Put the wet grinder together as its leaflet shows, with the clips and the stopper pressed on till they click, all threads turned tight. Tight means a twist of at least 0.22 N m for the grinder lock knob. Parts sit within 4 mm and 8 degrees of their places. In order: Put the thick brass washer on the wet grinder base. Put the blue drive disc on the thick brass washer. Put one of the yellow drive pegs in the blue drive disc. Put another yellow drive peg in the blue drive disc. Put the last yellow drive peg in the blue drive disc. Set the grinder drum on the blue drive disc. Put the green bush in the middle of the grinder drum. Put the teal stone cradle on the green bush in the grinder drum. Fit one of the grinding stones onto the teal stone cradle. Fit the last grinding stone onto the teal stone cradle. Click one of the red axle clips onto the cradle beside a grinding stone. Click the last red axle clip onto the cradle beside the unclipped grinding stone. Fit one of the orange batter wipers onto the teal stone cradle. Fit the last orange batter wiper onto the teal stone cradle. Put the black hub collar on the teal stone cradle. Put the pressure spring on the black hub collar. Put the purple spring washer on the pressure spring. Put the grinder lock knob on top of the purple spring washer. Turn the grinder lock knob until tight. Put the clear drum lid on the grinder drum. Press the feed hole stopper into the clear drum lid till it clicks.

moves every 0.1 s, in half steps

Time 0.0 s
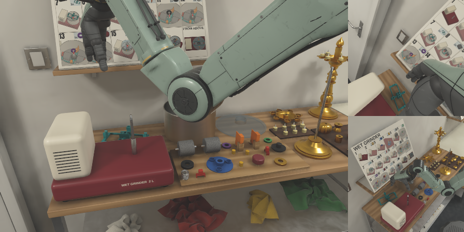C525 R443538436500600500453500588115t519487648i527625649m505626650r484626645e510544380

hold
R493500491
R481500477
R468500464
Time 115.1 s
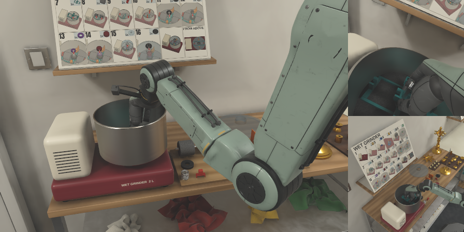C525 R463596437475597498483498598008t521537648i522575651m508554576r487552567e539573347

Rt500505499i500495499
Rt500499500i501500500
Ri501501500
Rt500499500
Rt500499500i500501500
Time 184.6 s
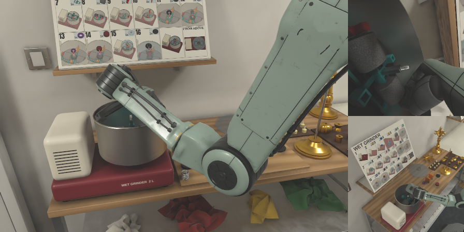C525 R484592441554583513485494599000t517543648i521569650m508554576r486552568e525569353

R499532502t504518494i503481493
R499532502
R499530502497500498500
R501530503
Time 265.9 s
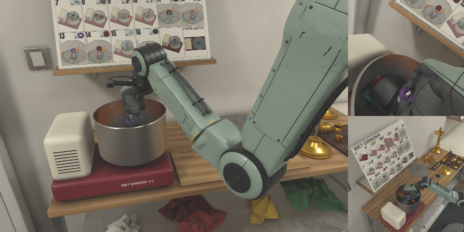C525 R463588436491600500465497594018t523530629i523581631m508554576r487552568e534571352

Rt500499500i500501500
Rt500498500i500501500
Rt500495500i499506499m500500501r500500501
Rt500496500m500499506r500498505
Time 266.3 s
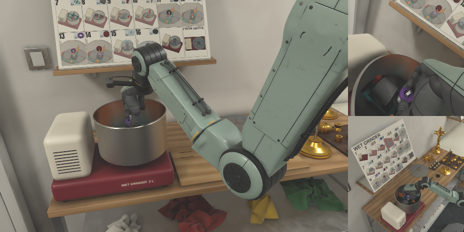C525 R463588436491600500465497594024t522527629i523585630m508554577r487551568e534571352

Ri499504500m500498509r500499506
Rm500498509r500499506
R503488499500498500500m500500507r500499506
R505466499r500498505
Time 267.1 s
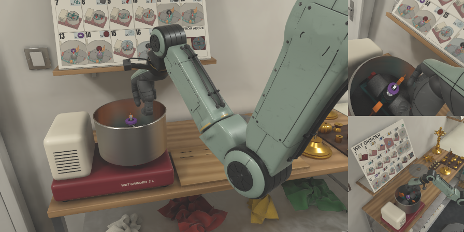C525 R475576433490599499457497590027t522524629i522588631m508552589r487549579e536571353

R595476485497484501500
R600496492499482502500
R600512500500484500500
R601522507498486499500
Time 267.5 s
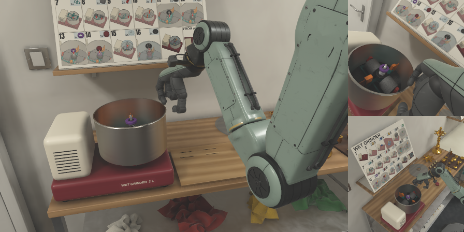C525 R497575432489599497447496584029t523522629i522589631m508552589r487549579e546573348

R600530508498486499500t499500500
R597536509500486500500
R593538512500488500500
R592540513500488500500
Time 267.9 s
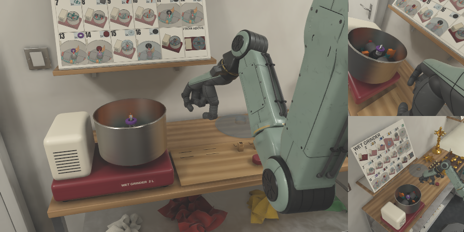C525 R518583435488599496438496578029t522522629i522589631m508552589r487549579e552574344

R591542512500488500500
R591546512498490499500
R589548511499490497500
R587550510502488497500
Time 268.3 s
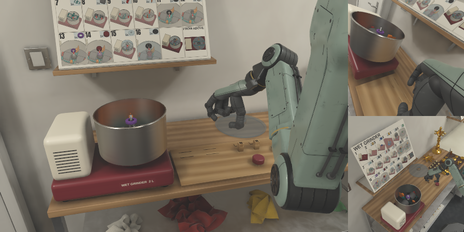C525 R538594437488599495431495572029t522522629i522589631m508552589r487549579e555574344

R584554511502488497500
R583556510501488494500
R581560509502488492500
R578564507502490492500
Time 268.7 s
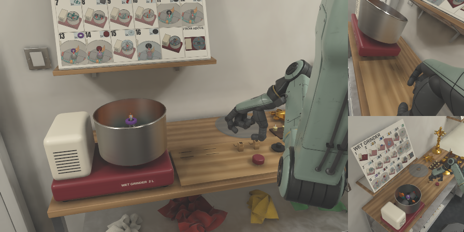C525 R557607439492600496425497566029t522522629i522589631m508552589r487549579e559574347

R571566505505490491500
R565570504506490490500
R553564501503490490500
R539550500503492490500
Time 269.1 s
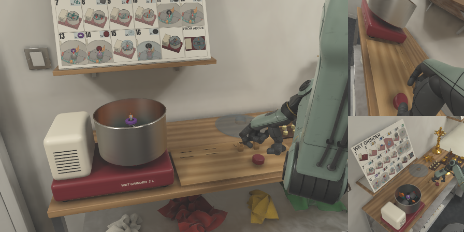C525 R571621440498600499420499559029t522522629i522589631m508552589r487549579e562573350

R525530501504496493500
R510512499
hold
R498500499
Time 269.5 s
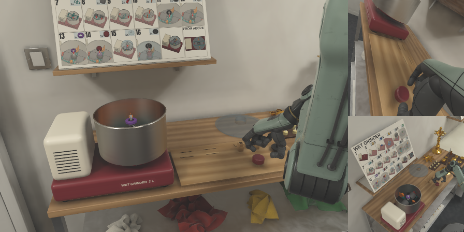C525 R573624440500600500419500559029t522522629i522589631m508552589r487549579e563573350

hold
R495506504
R488518509
R485526510
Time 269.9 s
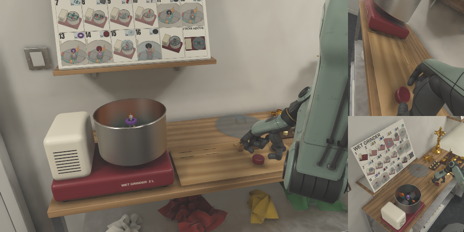C525 R571627441500600500419500559029t522522629i522589631m508552589r487549579e562573350

R490528506
R496528502
R500526500
R500518500
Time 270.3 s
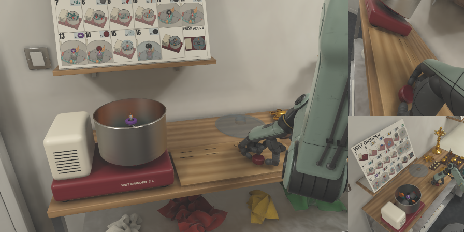C525 R571633442500600500419500559029t522522629i522589631m508552589r487549579e562573350

hold
hold
Rt500501500i500499500
Rt500505500i500496500
Ri501495500
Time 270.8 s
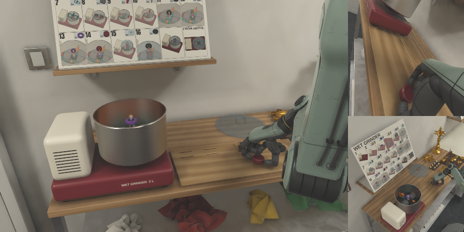C525 R571633442500600500419500559025t522525629i522587631m508552589r487549579e562573350

Rt501503500i501495500
Rt501504500i501495500
Rt500500499i500498499
Rt500504498i500496498m500500497r500500498
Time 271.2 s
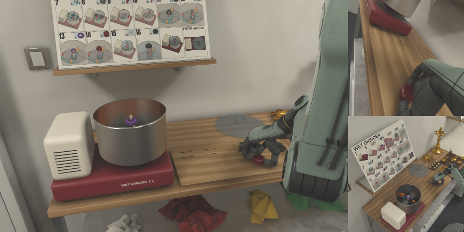C525 R571633442500600500419500559022t522526629i523584631m508553589r487549579e562573350

Rt500507498i501493497m500500496r500500496
R500496500t500508498i501493497
R495476501t501509498i502491497m500500496r500500497
R489452503m500500496r500500497
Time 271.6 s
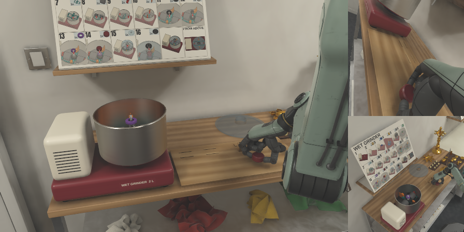C525 R570630442500600500419500559020t522528628i523583630m508553584r487549575e562573350

R470430508499498502500m500500496r500500497
R452418513m500500496r500500497
R444414516497498501500i501491497m500500496r500501497
R441416516496496502500
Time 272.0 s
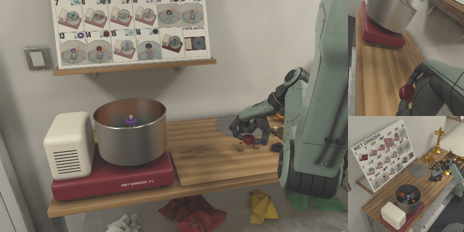C525 R559612445500600499418500557020t522529628i523583630m508553579r487549571e561573352

R441416516m500501497r500501497
R441416516499496502500
R435420515496494502500
R431424515496494502500m500501499r499502499
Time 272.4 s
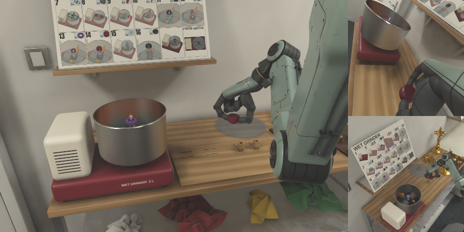C525 R545593448499600497416501554021t522529628i523583630m508554576r487550569e559571359

R425432513499494502500
R417438511501492503500
R412446508499488502500
R406456505500486500500
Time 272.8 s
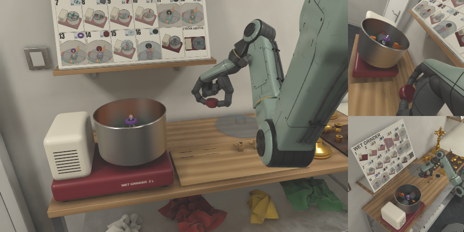C525 R526580450499600497412501548021t522529628i523583630m508555576r486552568e555568368

R402464504502486501500
R400472503502486501500
R398478499502486501500
R397484497502484501500
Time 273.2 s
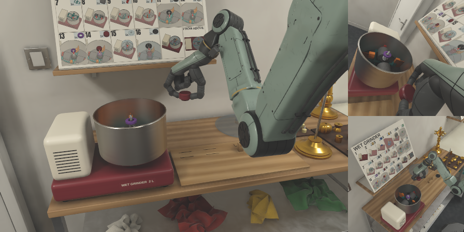C525 R503574451500600498407501538021t522529628i523583630m508555576r486552568e547565374

R398492491502484501500
R399496486503484502500
R398502479503484502500
R402506469502484501500
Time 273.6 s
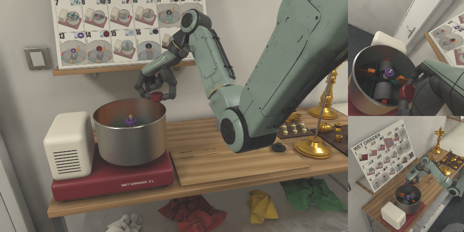C525 R481574447501600500403501526021t522529628i523583630m508555576r486552568e537563376

R407514461502486501500
R417522455502488501500
R439522459501490503500
R459518466499494502500
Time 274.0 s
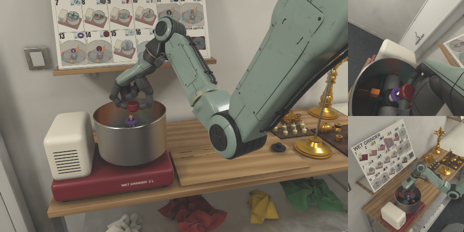C525 R464578438501600500401501517021t522529628i523583630m508555576r486552568e531563373

R480510483
hold
hold
hold
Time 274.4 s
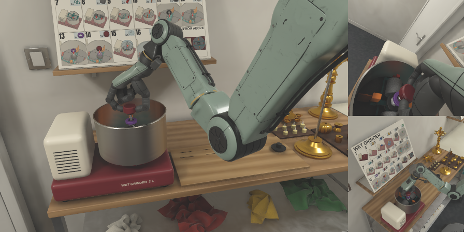C525 R463579437500600500401501517021t522529628i523583630m508555576r486552568e530564371

R501510498502498501500
R501522498503498499500
R501526498
R500522500
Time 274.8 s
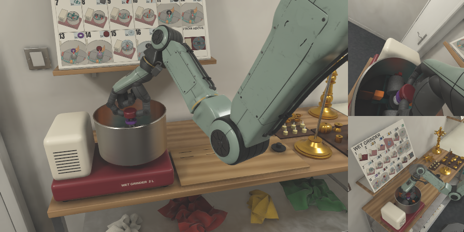C525 R463583436501600501401501516021t522529628i523583630m508555576r486552568e531565370

R500512500
R501504498
hold
hold
R501502498500528500500
